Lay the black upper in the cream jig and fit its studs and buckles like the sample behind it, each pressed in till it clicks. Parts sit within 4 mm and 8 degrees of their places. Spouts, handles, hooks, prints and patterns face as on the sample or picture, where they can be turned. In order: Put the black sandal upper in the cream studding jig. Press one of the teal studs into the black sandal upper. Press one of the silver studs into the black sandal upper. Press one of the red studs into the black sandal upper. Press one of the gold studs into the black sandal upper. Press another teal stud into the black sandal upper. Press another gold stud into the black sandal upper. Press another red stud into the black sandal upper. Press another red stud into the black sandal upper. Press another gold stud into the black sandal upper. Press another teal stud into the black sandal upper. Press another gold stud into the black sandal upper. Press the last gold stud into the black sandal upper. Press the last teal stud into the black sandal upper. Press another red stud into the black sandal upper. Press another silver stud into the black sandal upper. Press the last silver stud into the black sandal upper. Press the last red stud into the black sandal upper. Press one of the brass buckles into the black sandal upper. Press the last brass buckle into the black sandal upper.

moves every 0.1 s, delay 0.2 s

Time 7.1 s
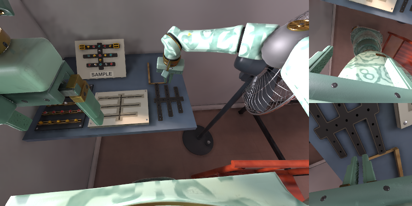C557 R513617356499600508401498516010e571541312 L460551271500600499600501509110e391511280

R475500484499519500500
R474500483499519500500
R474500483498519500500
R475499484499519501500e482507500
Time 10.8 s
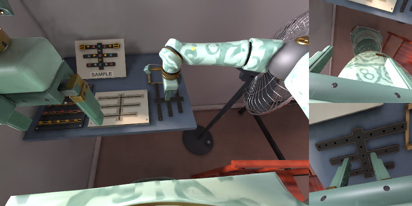C557 R518619338498600503492497600042e585548308 L460551271500600499600500509110e391511280

R504507501
R501502500
hold
hold
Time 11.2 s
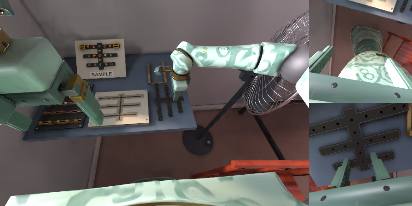C557 R524622339498600502492498600042e587549307 L460551271500600499600500509110e391511280

R499506499
R499513500500499499500
R499516500
R500515500
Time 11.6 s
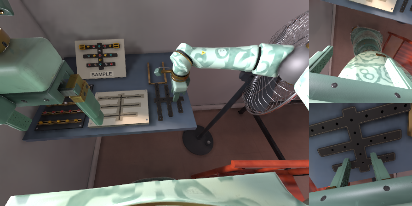C557 R523625339499600502491498600042e586550307 L460551271500600499600501509110e391511280

R500510499
R500504500
hold
hold
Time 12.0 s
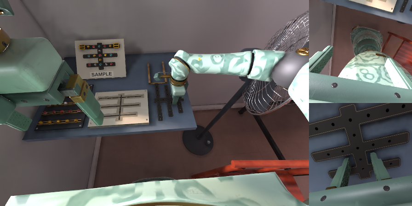C557 R523630339499600502491498600042e585553307 L460551271500600499600501509110e391511280

R500499499500500499473
hold
R500500500
hold
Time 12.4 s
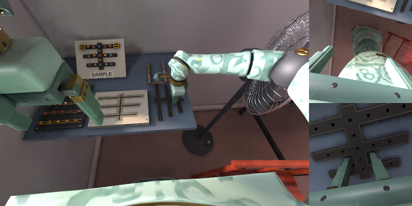C557 R523630339500600502491498600027e585553307 L460551271500600499600501509110e391511280

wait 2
R500497500
R500494500
R500488499
R500483499500501500500
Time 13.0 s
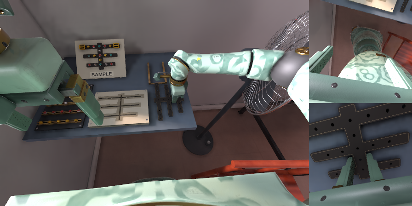C557 R523629339500600502491498600027e585552307 L460551271500600499600501509110e391511280

R499477499500507500500
R496474498500513500500
R487480495499517500500
R477487492499519500500
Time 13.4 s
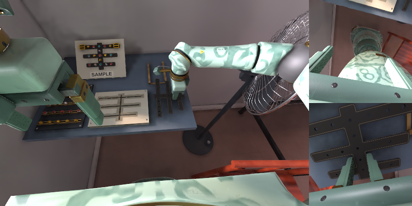C557 R523620339500600502502498600027e586547308 L460551271500600499600501509110e391511280

R471494491500519500500
R469498491500519501500
R469500490500519501500
R469499490500519500500
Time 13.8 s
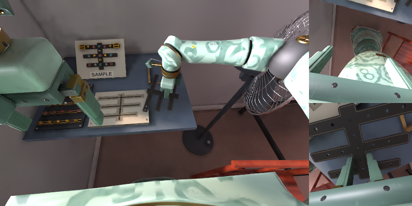C557 R513616336501600502527498596027e580547310 L460551271500600499600501509110e391511280

R469500490500519500500e473510502
R469500490500519501500e474511501
R469499490500519501500e473507501
R469499491500519501500e472507500
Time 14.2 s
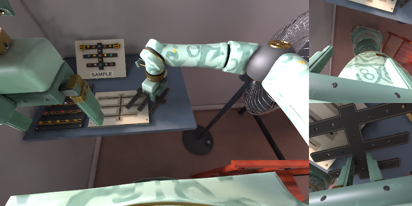C557 R497617331501600501557499582027e566552311 L460551271500600499600501509110e391511280

R469499491500519501500
R469500490500518500500
R469499490500519500500
R469499490500519501500
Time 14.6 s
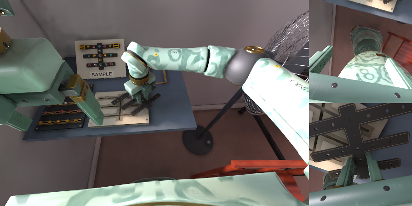C557 R483617327501600501578499562027e553555311 L460551271499600499600501509110e391511280

R469500490500519501500
R469500490500519501500
R471501491500519501500
R474503492500518500500
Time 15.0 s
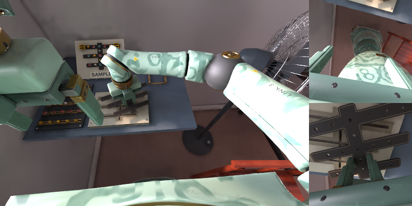C557 R469617323500600500593500536027e540557308 L460551271499600499600501509110e391511280

R481508494500517500500
R489511496501515501500
R495510498501509501500
R499507500e498500499
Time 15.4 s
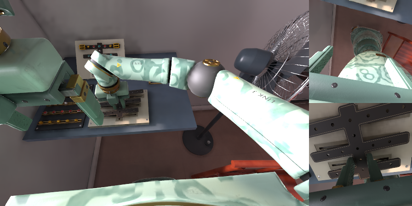C557 R461620320500600500599500511027e531560304 L460551271500600499600501509110e391511280

hold
R500500500500500500500
hold
hold
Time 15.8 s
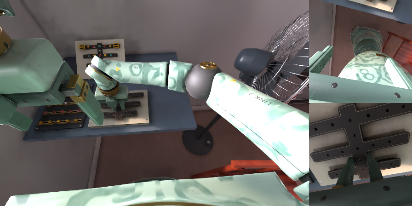C557 R460622320499600500600501508027e530560304 L460551271500600499600500509110e391511280

R500502500
R500505500
R500507500499499499500
R500507500
R500506500
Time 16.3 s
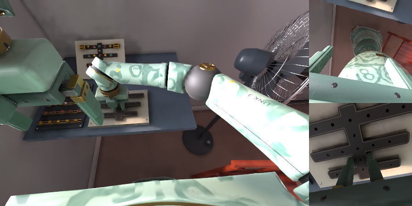C557 R460624321500600500600500509027e530561303 L460551271500600499600501509110e391511280

R500504500
hold
hold
R501500500500500500510 L497503504500499500460
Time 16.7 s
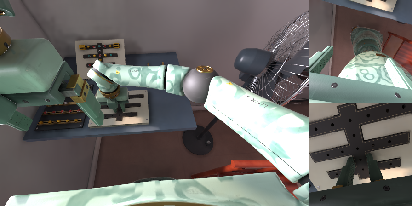C557 R460626321500600499600500509027e529562302 L460551271500600499600501509110e391511280

R501498500 L492507510500498500460
R500493499 L486514518500497500460
R500484499 L480519525500496500460
R504470500 L475523531501496500460
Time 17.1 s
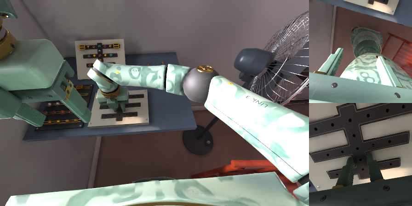C557 R460625321500600499600500509027e529561303 L457555276500600499599500512065e387515278

R511459499 L473525534501496500487
R523459499 L473526535501496500500
R536462499499500500540 L473526535501496500500
R544466499499500500540 L473526535501496501500
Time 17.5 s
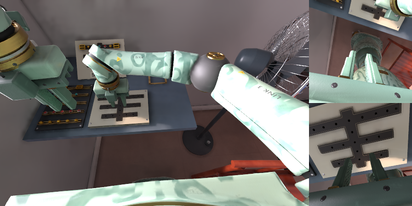C557 R466610321500600500600500509037e537553308 L445566290500600499598500518021e378523270

R546469499500500499523 L473525535501496501500
R547471498e545486506 L473525536501496500500
R548471498 L473526536501496500500
R548472499 L473526536501496501500
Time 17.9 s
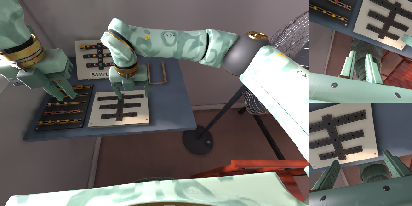C557 R485596320500600500600500509090e556545312 L433577305500600499597500523021e373529266

R548471499 L473526535501496501500
R548471498 L473526535501496500500
R547471498 L473526536502496500500
R545472498 L473526536502496500500
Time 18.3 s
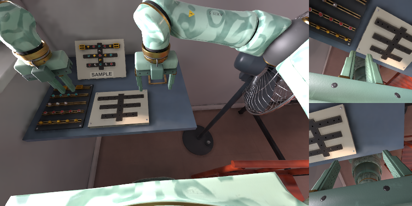C557 R506583320500600500600500509090e576538311 L421589320500600499596500529021e373534266

R541475499 L473526536501496500500
R530481499 L473527535501495500500
R519488499 L475528533501495500500
R509494500 L481530526501496500500
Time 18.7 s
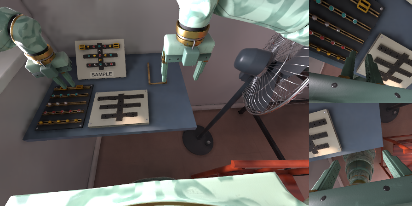C557 R522573320500600500600500509090e592531306 L408601335500600499593500536021e377539271

L488531518501496501500
L494525510501497501500
R500500499 L498517504501498500500
L500508501
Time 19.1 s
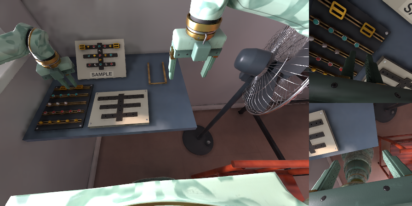C557 R525571320500600499600500509090e594530305 L402614343500600499591500541021e381544276

hold
hold
hold
hold
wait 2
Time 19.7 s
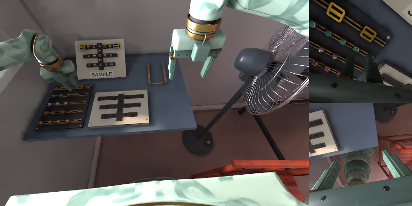C557 R525571320501600499600500509090e593530305 L402616343500600500591500541021e381546276

hold
R494503499500500500460 L500499499
R486508499500500500460
R474515500500500500470
R464521501
R457524501e462519513
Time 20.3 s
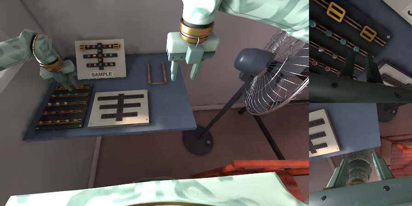C557 R518575320501600499600499509042e588532307 L402616343500600500591500541021e381546276

R454526500
R453527499
R453528500
R453527501
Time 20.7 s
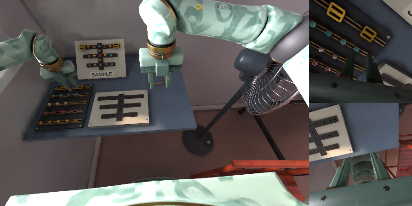C557 R499587320501600499600499509042e569540312 L402616343500600500591500541021e381546276

R453527500
R453527500
R454528500
R458530501501501501500
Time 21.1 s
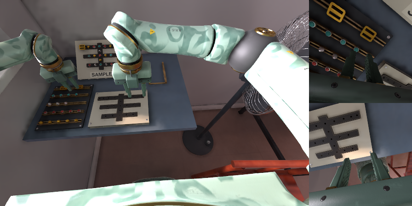C557 R478599320501600499600499509042e549546311 L402616343500600500591500541021e381546276

R463532501
R474533500
R484533500
R492527501
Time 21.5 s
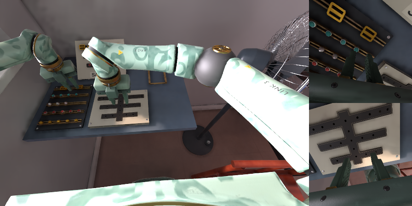C557 R463613320501600499600499508042e532554306 L402616343500600500591500541021e382546276

R497519500e497516495
R499510500e501510497
hold
hold
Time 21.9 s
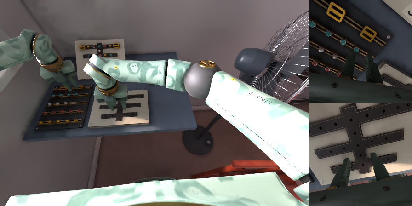C557 R460622320501600499600499508042e529559303 L402616343500600500591500541021e381546276

hold
R501504499500500501500
R501508499500499502500
R501508499
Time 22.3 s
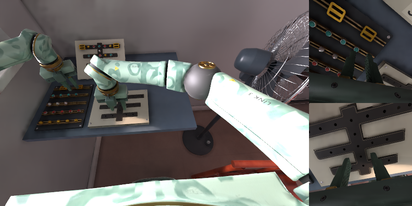C557 R460623320500600500600500508042e530560303 L402616343500600500591500541021e381546276

R501505500
R501503500
R500502499
hold
